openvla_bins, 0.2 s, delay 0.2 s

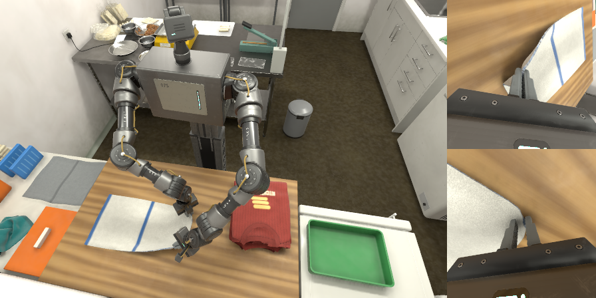R -175 328 1175, 6 66 75, 84 -44 31, 17. L -210 427 1020, -59 44 68, -56 -83 6, 3. Base. Camera 1143, -3 -61 -79

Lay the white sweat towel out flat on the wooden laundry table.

126 129 127 128 128 128 15 128 128 128 128 128 128 0 128 128 128
